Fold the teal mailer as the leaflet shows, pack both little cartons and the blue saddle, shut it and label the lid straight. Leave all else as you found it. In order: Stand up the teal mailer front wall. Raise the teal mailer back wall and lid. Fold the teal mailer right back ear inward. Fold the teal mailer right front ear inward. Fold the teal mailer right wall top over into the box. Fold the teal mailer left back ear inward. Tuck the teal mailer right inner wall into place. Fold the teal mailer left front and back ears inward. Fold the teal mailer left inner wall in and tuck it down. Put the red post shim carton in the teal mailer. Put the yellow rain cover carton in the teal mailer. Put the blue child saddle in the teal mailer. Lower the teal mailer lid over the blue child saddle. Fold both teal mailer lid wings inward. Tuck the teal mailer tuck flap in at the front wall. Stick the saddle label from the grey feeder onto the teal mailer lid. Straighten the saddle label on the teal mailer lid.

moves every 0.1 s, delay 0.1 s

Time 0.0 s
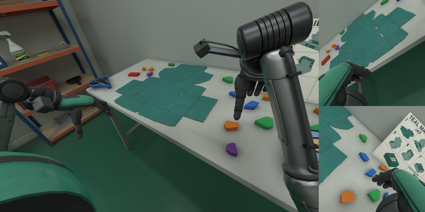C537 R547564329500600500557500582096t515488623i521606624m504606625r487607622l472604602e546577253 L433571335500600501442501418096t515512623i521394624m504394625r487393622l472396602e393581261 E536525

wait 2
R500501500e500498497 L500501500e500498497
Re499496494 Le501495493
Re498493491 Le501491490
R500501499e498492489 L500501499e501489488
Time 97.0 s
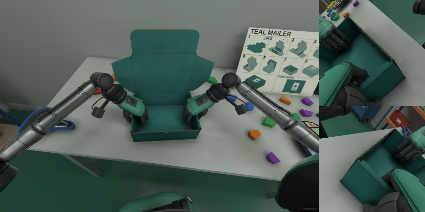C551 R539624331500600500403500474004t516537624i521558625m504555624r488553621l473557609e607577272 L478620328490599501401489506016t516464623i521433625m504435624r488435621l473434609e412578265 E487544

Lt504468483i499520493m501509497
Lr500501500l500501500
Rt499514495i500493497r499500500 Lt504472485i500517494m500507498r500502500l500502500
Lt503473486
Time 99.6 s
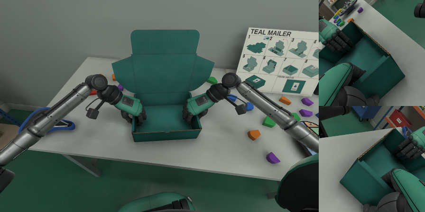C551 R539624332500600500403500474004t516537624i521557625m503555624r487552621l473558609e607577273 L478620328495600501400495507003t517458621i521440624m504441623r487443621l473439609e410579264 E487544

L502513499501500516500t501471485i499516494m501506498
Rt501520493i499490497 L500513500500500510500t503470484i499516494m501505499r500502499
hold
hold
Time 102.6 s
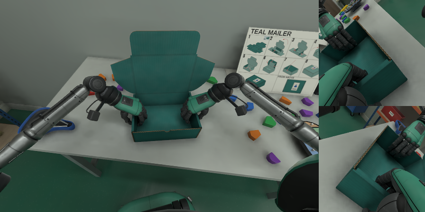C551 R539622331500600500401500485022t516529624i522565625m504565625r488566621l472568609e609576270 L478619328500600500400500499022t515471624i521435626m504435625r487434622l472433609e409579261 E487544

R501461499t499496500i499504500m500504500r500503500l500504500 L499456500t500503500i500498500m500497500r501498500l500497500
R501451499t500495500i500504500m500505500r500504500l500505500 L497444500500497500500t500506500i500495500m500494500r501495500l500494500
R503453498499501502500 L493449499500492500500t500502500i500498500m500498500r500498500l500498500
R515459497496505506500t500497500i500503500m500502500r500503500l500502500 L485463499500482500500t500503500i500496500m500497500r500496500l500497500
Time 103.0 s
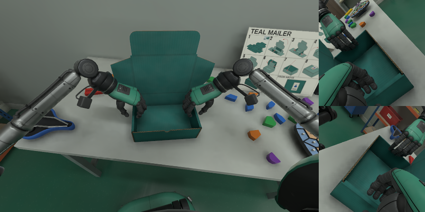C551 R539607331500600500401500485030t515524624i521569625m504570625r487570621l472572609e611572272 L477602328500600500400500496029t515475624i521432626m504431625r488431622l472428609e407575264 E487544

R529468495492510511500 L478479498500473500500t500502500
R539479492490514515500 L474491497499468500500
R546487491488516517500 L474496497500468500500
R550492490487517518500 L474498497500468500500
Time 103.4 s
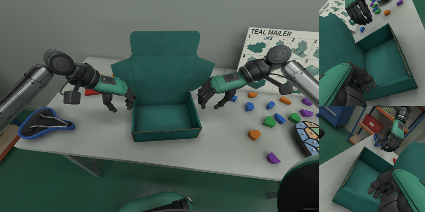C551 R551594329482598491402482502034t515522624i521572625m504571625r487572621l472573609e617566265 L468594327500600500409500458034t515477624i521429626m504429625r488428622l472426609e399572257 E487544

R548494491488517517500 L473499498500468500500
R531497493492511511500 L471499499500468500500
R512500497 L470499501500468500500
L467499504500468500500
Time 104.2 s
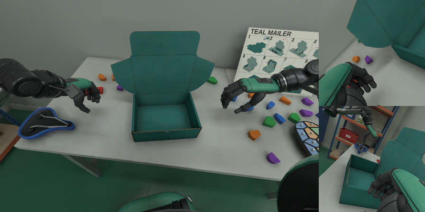C551 R565592326461591483409465524034t515522624i521572625m504571625r487572621l472573609e616573251 L440594331500600500477500403034t515477624i521428626m504429625r488428622l472426609e387570240 E487544

L459504547500483501500t500502500m500498500r500498500l500498500
L471505554500486501500t500504500i499497500m500497500r500496500l500497500
L482505555500487501500t500503500i499498500r500498500l500498500
L491505554500488501500t501505500i500495500m500495500r500495500l500495500
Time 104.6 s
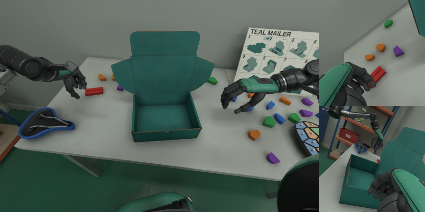C551 R565592326461591483409466524034t515522624i521572625m504571625r487572621l472573609e616573251 L424595350501600500501499400041t514481624i521425626m504425625r488425622l473423609e391569248 E487544

L495505552501489501500t501502500i500498500m500498500r500498500l500498500
L496511550501490501500t500505500i500495500m500495500r500495500l500495500
L497519547501491501500t500502500i500498500m500498500r500498500l500498500
L499534532501494501500t500504500i500496500m500496500r500496500l500496500
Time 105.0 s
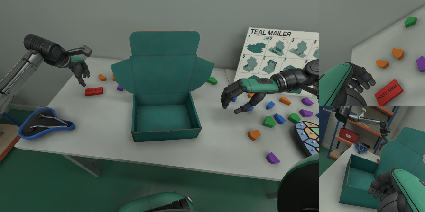C551 R565592326461591483409466524034t515522624i521572625m504571625r487572621l472573609e616573251 L420599372501600499518499402050t515485624i521421626m504421625r488420622l473418609e402568265 E487544

L501543516501497501500i500498500m500498500l500498500
L501532504
hold
L501501500501500500500
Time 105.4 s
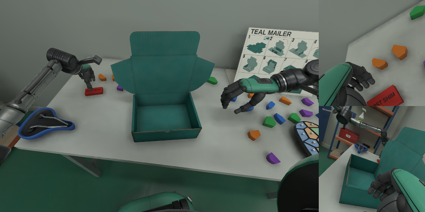C551 R565592326461591483409466524034t515522624i521572625m504571625r487572621l472573609e616573251 L420612378500600499522499403055t515488624i521419626m504418625r488418622l473416609e411570271 E487544

hold
L501502500
L500510500
L500520499
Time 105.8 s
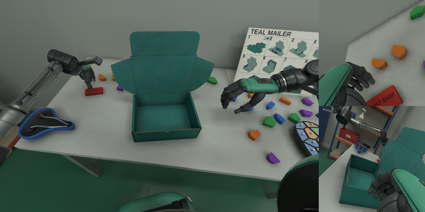C551 R565592326461591483409465524034t515522624i521572625m504571625r487572621l472573609e616573251 L420613379500600500522500403055t515488624i521419626m504418625r488417622l473416609e411570271 E487544

L499522499
L500518499e500503499
L500513500
L500510500
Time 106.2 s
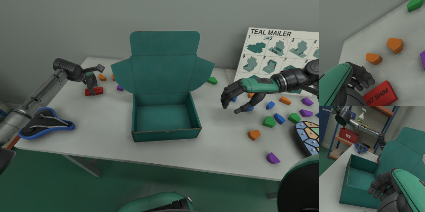C551 R565592326461591483409465524034t515522624i521572625m504571625r487572621l472573609e616572251 L420621378500600500522500402055t515488624i521419626m504418625r488417622l473416609e412572270 E487544

L500506500
hold
hold
Lt500497500i500503500m500503500r500503500l500502500
Lt500494500i500505500m500505500r500505500l500504500
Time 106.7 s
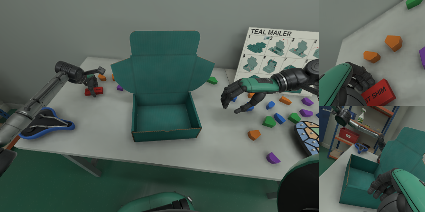C551 R565592326461591483409465524034t515522624i521572625m504571625r487572621l472573609e616573251 L420623378500600500522500403055t515488624i521419626m504418625r488418622l473416609e412572270 E487544

Li500505500m500505500r500505500l500504500
Lt500496500i500505500m500505500r500505500l500504500
Lt500496500i500506500m500505500r500505500l500504500
Lt500496500i500506500m500505500r500506500l500504500
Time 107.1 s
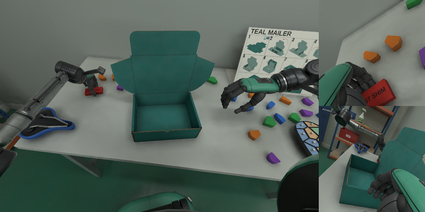C551 R565592326461591483409465524034t515522624i521572625m504571625r487572621l472573609e616573251 L420623378500600500522500403042t515482624i521425626m504425625r488424622l473421609e412572270 E487544

Lt500496500i500506500m500505500r500506500l500504500
Lt500501500i500501500m500502500r500506500l500504500
Lt500495499i500502499m500500499l500507500
Lt500491499i500503499r500502499
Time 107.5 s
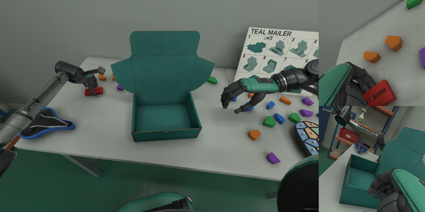C551 R565592326461591483409465524034t515522624i521572625m504571625r487572621l472573609e616573251 L420623378500600500522500403038t515482625i521429626m504429625r488430622l473427609e412572270 E487544

Lt500491498m500500499
Li500504499m500502500l500502500
Lr500501500
Lt499493499i500505499
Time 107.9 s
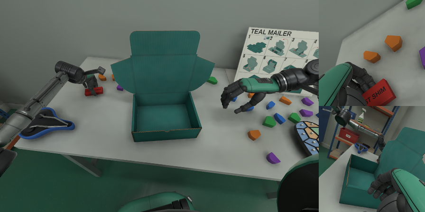C551 R565592326461591483409465524034t515522624i521572625m504571625r487572621l472573609e616573251 L420623378500600500522500403036t516480624i521429625m504429625r487430622l473432609e412572270 E487544

Lm500501500
hold
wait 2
L500499500
hold
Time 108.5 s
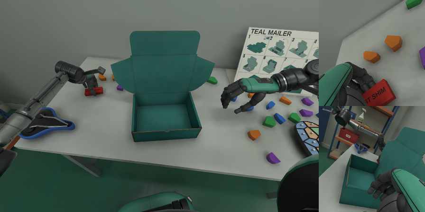C551 R565592326461591483409465524034t515522624i521572625m504571625r487572621l472573609e616573251 L420623378500600500522500403037t515480624i521429625m504429625r487430622l473432609e412572270 E487544

hold
L500473500
L500447499500501500500
L500436490500503500500
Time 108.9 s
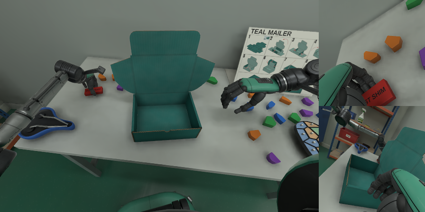C551 R565592326461591483409466524034t515522624i521572625m504571625r487572621l472573609e616573251 L420620378500600500522500403037t515480624i521429625m504429625r487429622l473432609e411571270 E487544

L502444476500506500500
L503460458500511500500
L506478443499515500500e463503459
L509490435499516499500e463502452
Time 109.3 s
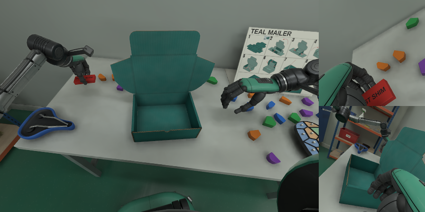C551 R565592326461591483409465524034t515522624i521572625m504571625r487572621l472573609e616573251 L421597369500600501514501401036t515480624i521429625m504429625r487429622l473432609e401568264 E487544

L514494435499517499500
L524494438499518499500
L535494444499518500500
L548494455499516500500
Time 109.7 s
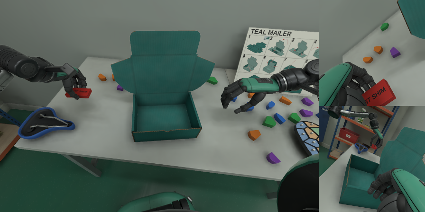C551 R565592326461591483409465524034t515522624i521572625m504571625r487572621l472573609e616573251 L426594346500600501493501400036t515480624i521429625m504429625r487429622l473432609e389569245 E487544

L557495467498512499500
L563496480498504499500
L566497490499496500500
L568499499500490500500
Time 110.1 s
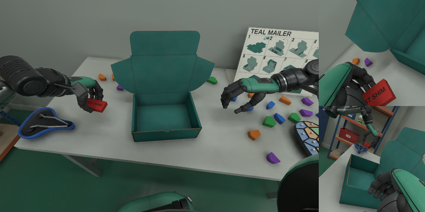C551 R565592326461591483409465524034t515522624i521572625m504571625r487572621l472573609e616573251 L446591329500600500474500403036t515480624i521429625m504429625r487429622l473432609e390571244 E487544

L568500505500486500500
L568500508500484500500
L566502508500484500500e558505541
L556515507500486500500e549505527
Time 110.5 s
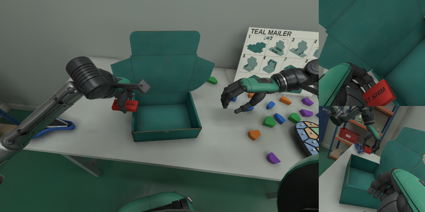C551 R565592326461591483409466524034t515522624i521572625m504571625r487572621l472573609e616573251 L478591329500600500493500400036t515480624i521429625m504429625r487429622l473432609e410578263 E487544

L542529507500489500500e537508512
L523543506500494500500e519513497
L507549505e504514488
L499547503e496513486
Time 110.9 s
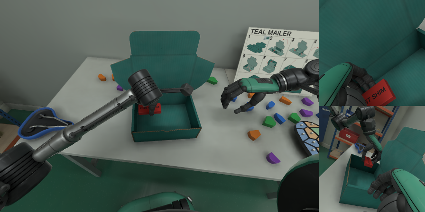C551 R565592326461591483409466524034t515522624i521572625m504571625r487572621l472573609e616573251 L496602333500600499509499400036t515480624i521429625m504429625r487429622l473432609e426581270 E487544

L498539501e496510488
L499529501i500504500m500502499r501502499e497507491
L499522500
L499513500
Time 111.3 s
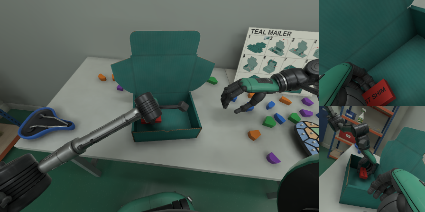C551 R565592326461591483409466524034t515522624i521572625m504571625r487572621l472573609e616573251 L496619334500600499509499400036t515480624i521429625m504429625r488430622l473432609e426585266 E487544

Lt500494499i500503499r500501500
L499500500501500500500t500498500i500501500m500501500
Lt500501500i500499500m500499500r500499500l500499500
Lt500501500i500498500m500498500r500499500l500498500
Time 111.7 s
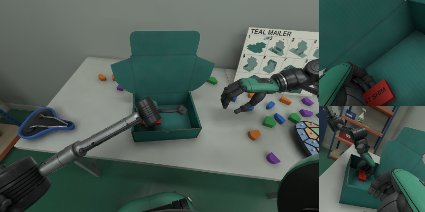C551 R565592326461591483409465524034t515522624i521572625m504571625r487572621l472573609e616573251 L496622334500600500509500400037t515481624i521429626m504429625r488430622l473432609e425586264 E487544

Lt500502500i500498500m500498500r500498500l500497500
Lt500502500i500497500m500497500r500497500l500497500
Lt500504500i500494500m500495500r500493500l500494500
Lt500503500m500495500r500493500l500490500
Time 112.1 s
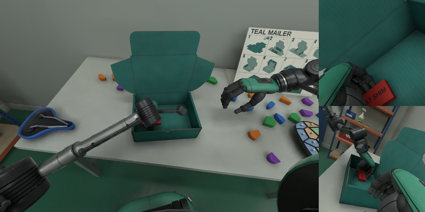C551 R565592326461591483409465524034t515522624i521572625m504571625r487572621l472573609e616573251 L496622334500600500509500400042t515483624i521426626m504426625r488427622l473429609e425586264 E487544

Ll500491500
hold
hold
hold
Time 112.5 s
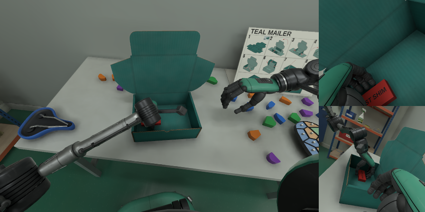C551 R565592326461591483409465524034t515522624i521572625m504571625r487572621l472573609e616573251 L496622334500600500509500400050t515486624i521421626m504421625r488420622l473419609e425586264 E487544

E492500
E468498
E435496
E405495
E389494
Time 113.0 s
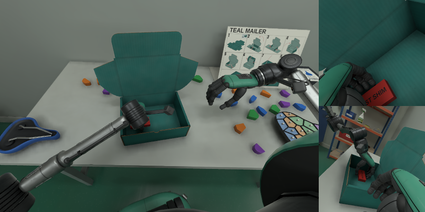C550 R555592332463591479407465514034t515522624i521572625m504571625r487572621l472573609e614573262 L485622333500600500519500402050t515486624i521421626m504421625r488420622l473419609e422587256 E481544

E394494
E419495
hold
hold
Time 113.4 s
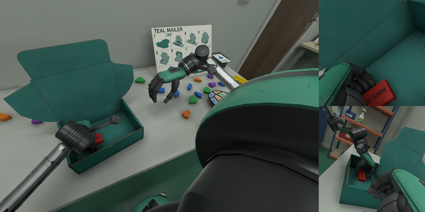C547 R506593346476591465411465471034t515522624i521572625m504571625r487572621l472573609e589574310 L443623315500600500561500421050t515486624i521421626m504421625r488420622l473419609e420587219 E455542

hold
hold
hold
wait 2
Re496507498
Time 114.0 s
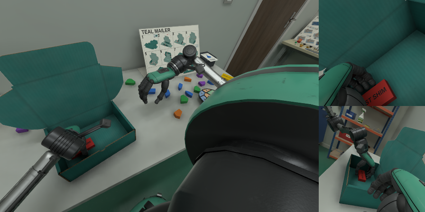C546 R501593346478591464412465468034t515522624i521572625m504571625r487572621l472573609e585574314 L439623313500600500564500423050t515486624i521421626m504421625r488420622l473419609e421588215 E452542

Re488518495
Re480527493
Re475528492 L500499500
R500500500e473527492
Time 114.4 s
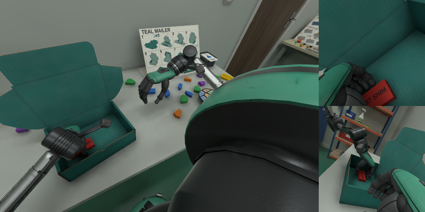C546 R501593346478591464412465467034t515522624i521572625m504571625r487572621l472573609e581580312 L439623313500600500564500423050t515486624i521421626m504421625r488420622l473419609e421588215 E452542

Re473524493
Re481516496
hold
hold
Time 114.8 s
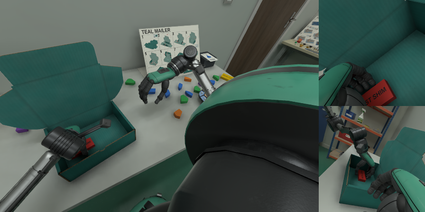C546 R500593346477591464412465467034t515522624i521572625m504571625r487572621l472573609e571590309 L439623313500600500564500423050t515486624i521421626m504421625r488420622l473419609e421588215 E452542

hold
R501500500500501500500 L502482498t500502500i500498500m500498501r500498500l500498500
L503464497
L503455497t500503500i500497500m500496500r500497500l500497500
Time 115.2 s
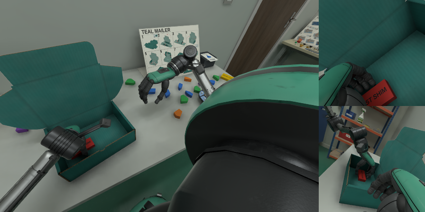C546 R500593346478591464412465467034t515522624i521572625m504571625r487572621l472573609e570590309 L439623312500600500564500423050t515486624i521421626m504421625r488420622l473418609e421587216 E452542

L503456496m500498500e494488512
L503455497t500504500i500496500m500496500r500496500l500497500e494486513
L503459497t500503500e492483514
L502474498e493487509
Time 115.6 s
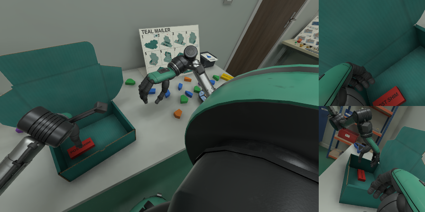C546 R501593346477591464412465468034t515522624i521572625m504571625r487572621l472573609e571590309 L440602311500600501564501423057t515489624i521417626m504417625r488416622l473414609e419583220 E452542

hold
L500499500
hold
hold
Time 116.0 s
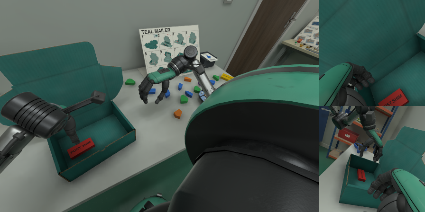C546 R501593346477591464412465468034t515522624i521572625m504571625r487572621l472573609e571590309 L441596310500600500564500423061t515491624i521415626m504415626r488415622l473413609e417579222 E452542

B499495498
B497486496
B494476493
B492468490
B490461488
